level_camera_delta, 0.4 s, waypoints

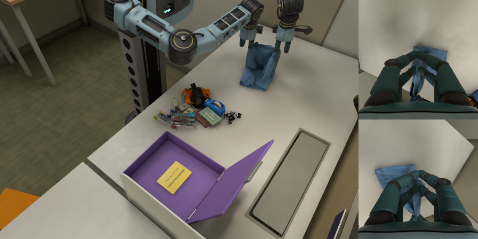R 300 650 983, 19 90 39, 30 -43 85, 0, tips 19 -4 131, 19 6 133, -19 9 132, -19 -7 132. L 435 641 923, 20 96 19, -35 25 -90, 0, tips 19 3 131, 19 -7 132, -19 -9 132, -19 7 130. Base. Camera 1563, 0 77 64, 100 0 0

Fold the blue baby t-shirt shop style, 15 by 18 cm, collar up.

R522499541500495500500t500519489i500468479m500468480r500530481 L524499547501494500500t500481488i500530480m500531480r500473484 B501479477
